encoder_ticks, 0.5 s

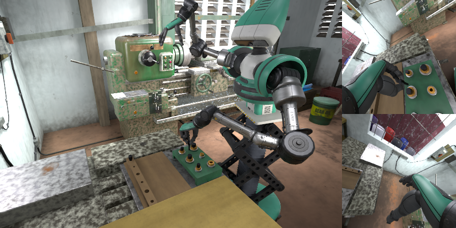R joints 108 47 -49 103 77 -115 47, 455 -202 586, 0 0 -100, 100 0 0, 96, tips 15 -12 123, 21 106 124, 4 106 125, -13 107 122, -28 104 102. L joints 18 53 -28 127 55 -64 -3, 405 141 152, 1 0 -100, -66 75 -1, 5, tips 15 -37 124, 24 -57 125, 6 -57 125, -10 -42 56, -22 -42 51. Torso joints 256. Base. Camera 581 959 683, -9 -90 -42, -99 10 -1
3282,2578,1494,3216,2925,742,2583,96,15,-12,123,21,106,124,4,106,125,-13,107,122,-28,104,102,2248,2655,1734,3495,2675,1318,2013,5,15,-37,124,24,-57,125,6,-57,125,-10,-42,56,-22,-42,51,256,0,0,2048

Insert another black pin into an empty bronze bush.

3282,2578,1494,3217,2925,741,2584,96,15,-12,123,21,106,124,4,106,125,-13,107,122,-28,104,102,2161,2709,1734,3540,2691,1386,1958,0,16,-50,119,23,-50,123,6,-50,122,-10,-42,56,-21,-42,51,256,0,0,2048
